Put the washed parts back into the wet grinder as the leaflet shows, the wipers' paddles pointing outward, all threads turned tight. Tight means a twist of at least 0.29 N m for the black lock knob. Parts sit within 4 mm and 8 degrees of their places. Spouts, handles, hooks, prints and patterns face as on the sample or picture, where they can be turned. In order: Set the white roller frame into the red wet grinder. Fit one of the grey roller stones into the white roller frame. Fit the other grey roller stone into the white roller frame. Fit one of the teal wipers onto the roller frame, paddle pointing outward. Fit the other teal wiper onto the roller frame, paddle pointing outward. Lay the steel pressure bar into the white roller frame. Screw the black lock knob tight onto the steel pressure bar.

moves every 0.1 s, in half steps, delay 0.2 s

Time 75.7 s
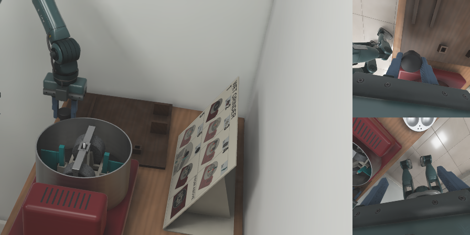C535 R418688480500600500441500419110e368647427 L449744587500600500600500491038e404647630

L526416435
L531426421
L534442411
L537456408
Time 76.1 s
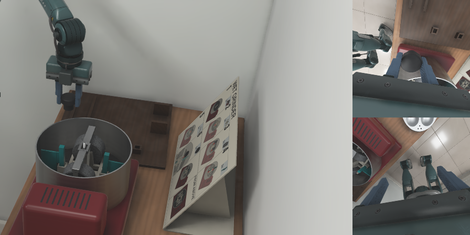C535 R418687480500600500441500419110e368647427 L454725573500600501600500491038e409647628

L539468406
L537476404e578480433
L540486400e566460413
L540496400
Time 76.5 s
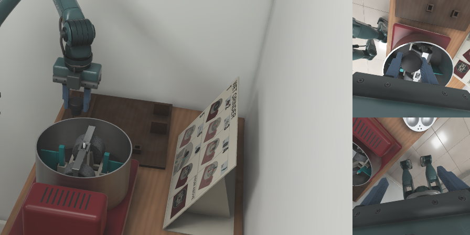C535 R419688480500600500441500419110e368647427 L462717553500600501600500491038e428646618

L529512423
L517522454
L508518481
hold
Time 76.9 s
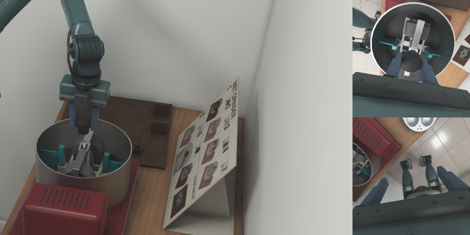C535 R418688480500600500441500419110e368647427 L467719537500600501600500491038e438640601

hold
L502500500
hold
L500504500
L500508500
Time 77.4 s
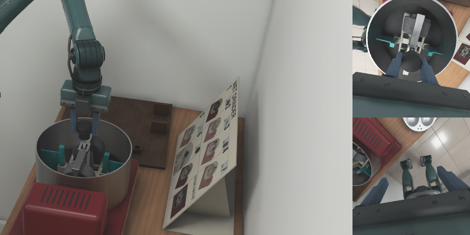C535 R418688480500600500441500419110e368647427 L468720536500600500600500491038e438640600

L502510500
L502512500
L502512500
L500512500
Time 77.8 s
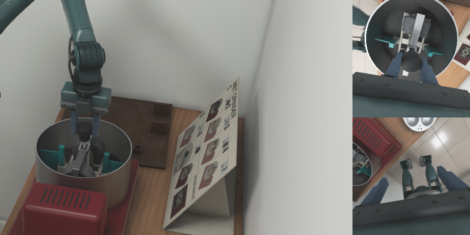C535 R418688480500600500441500419110e368647427 L468721536500600500600500491038e439640600

L500512500
L500510500
L500510500
L500510500
